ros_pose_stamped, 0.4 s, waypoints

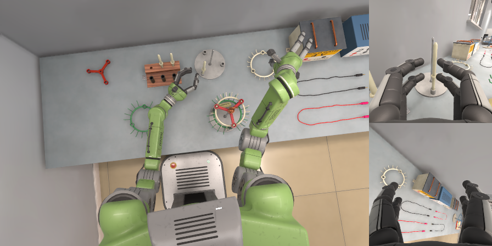R 561 -417 397, 66 -42 -62, 34 -57 75, 126, tips 18 -74 147, 18 74 147, -18 74 147, -18 -74 147. L 592 -58 147, 68 -73 0, -73 -68 0, 25, tips 18 20 147, 18 -21 147, -18 -20 147, -18 21 146. Base. Camera 235 -2 1345, 11 1 -99, -11 -99 -2
right_pose: {position: {x: 0.5612, y: -0.4170, z: 0.3972}, orientation: {x: 0.845, y: 0.310, z: 0.267, w: 0.345}}
right_gripper: {position: 0.1261}
right_thumb: {thumb_x: 0.0184, thumb_y: -0.0739, thumb_z: 0.1467}
right_index: {index_x: 0.0184, index_y: 0.0737, index_z: 0.1467}
right_middle: {middle_x: -0.0184, middle_y: 0.0737, middle_z: 0.1467}
right_ring: {ring_x: -0.0184, ring_y: -0.0737, ring_z: 0.1467}
left_pose: {position: {x: 0.5923, y: -0.0585, z: 0.1470}, orientation: {x: 0.647, y: -0.283, z: 0.650, w: 0.282}}
left_gripper: {position: 0.0254}
left_thumb: {thumb_x: 0.0184, thumb_y: 0.0205, thumb_z: 0.1470}
left_index: {index_x: 0.0184, index_y: -0.0209, index_z: 0.1467}
left_middle: {middle_x: -0.0184, middle_y: -0.0205, middle_z: 0.1466}
left_ring: {ring_x: -0.0184, ring_y: 0.0205, ring_z: 0.1464}
base: {forward: 0.0000, left: 0.0000, turn_left: 0.000}

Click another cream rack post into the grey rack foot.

right_pose: {position: {x: 0.5618, y: -0.4167, z: 0.3970}, orientation: {x: 0.845, y: 0.310, z: 0.267, w: 0.345}}
right_index: {index_x: 0.0184, index_y: 0.0736, index_z: 0.1467}
right_middle: {middle_x: -0.0184, middle_y: 0.0736, middle_z: 0.1467}
right_ring: {ring_x: -0.0184, ring_y: -0.0736, ring_z: 0.1467}
left_pose: {position: {x: 0.6265, y: 0.0882, z: 0.1498}, orientation: {x: 0.787, y: -0.300, z: 0.503, w: 0.196}}
left_thumb: {thumb_x: 0.0184, thumb_y: 0.0203, thumb_z: 0.1470}
left_index: {index_x: 0.0184, index_y: -0.0210, index_z: 0.1466}
left_middle: {middle_x: -0.0184, middle_y: -0.0211, middle_z: 0.1467}
left_ring: {ring_x: -0.0184, ring_y: 0.0208, ring_z: 0.1471}
base: {forward: 0.0001, left: -0.0001, turn_left: 0.000}
